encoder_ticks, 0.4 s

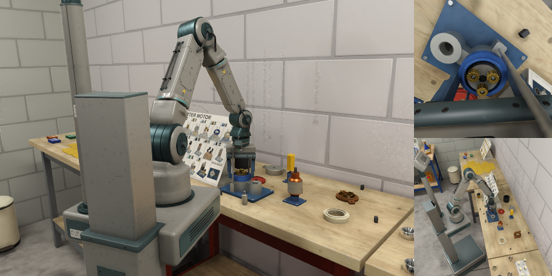R joints -1 31 -19 125 22 27 -52, 449 -108 66, 0 0 -100, -28 96 0, 77. Torso joints 579. Base. Camera -725 -473 500, 89 39 -22, 39 -92 -3
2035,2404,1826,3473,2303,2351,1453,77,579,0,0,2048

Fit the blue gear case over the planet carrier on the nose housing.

2036,2405,1827,3473,2304,2349,1452,92,579,0,0,2048
